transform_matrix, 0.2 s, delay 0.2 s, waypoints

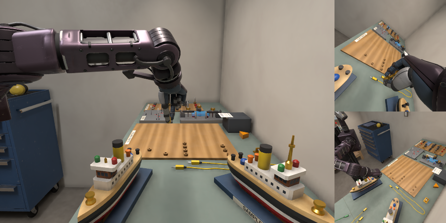R 331 -588 206, 5 2 -100, 92 39 5, 5, tips 13 30 104, 20 49 105, 6 47 105, -9 35 47, -18 35 43. Base. Camera -79 -893 357, 77 58 -26, 60 -80 -1
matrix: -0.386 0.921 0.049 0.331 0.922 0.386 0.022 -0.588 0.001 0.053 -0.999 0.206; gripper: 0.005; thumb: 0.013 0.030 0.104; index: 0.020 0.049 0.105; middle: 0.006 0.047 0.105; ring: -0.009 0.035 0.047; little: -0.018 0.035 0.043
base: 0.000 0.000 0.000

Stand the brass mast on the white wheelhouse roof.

matrix: -0.386 0.921 0.049 0.330 0.922 0.386 0.022 -0.588 0.002 0.054 -0.999 0.206; gripper: 0.000; thumb: 0.014 0.037 0.102; index: 0.019 0.045 0.103; middle: 0.005 0.045 0.103; ring: -0.008 0.034 0.048; little: -0.018 0.034 0.043
base: -0.107 0.024 -0.003
